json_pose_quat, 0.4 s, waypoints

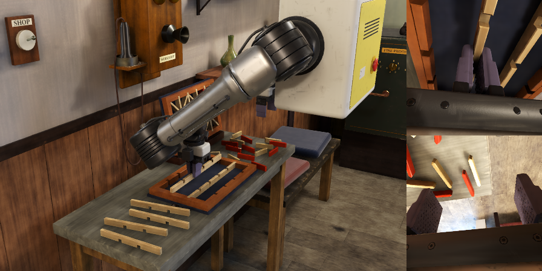R 371 -471 133, 0 0 -100, 0 -100 0, 94. L 410 8 44, 0 -1 -100, -100 -1 0, 8. Camera -315 1119 668, 49 -80 -35, -85 -53 -1
{"right": {"position": [0.371, -0.471, 0.133], "rotation": [0.001, 1.000, 0.000, 0.000], "gripper": 0.094}, "left": {"position": [0.410, 0.008, 0.044], "rotation": [0.003, 0.710, -0.704, 0.002], "gripper": 0.008}}

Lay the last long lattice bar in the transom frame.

{"right": {"position": [0.371, -0.470, 0.133]}, "left": {"position": [0.409, 0.008, 0.029], "rotation": [0.000, 0.710, -0.704, 0.000], "gripper": 0.000}}
